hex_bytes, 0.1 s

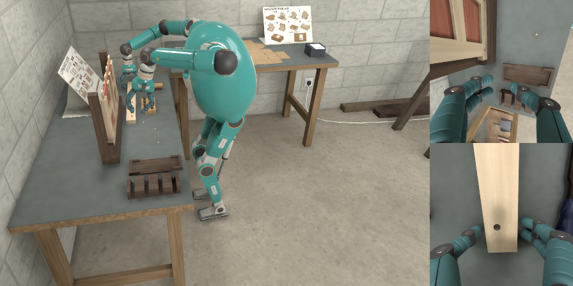R -526 925 1981, 2 100 0, -98 2 -19, 66, tips 0 -42 145, 12 41 147, -12 41 146. L -312 680 1220, -29 96 -6, 94 29 18, 27, tips 0 23 146, 12 -22 147, -12 -22 147. Base. Camera 1703, 1 57 82, 100 -1 0

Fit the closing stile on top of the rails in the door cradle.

7FD7FE7F280080080076A800800800800800800800800800800800800800800800C7A800800800800800800800800800800800800
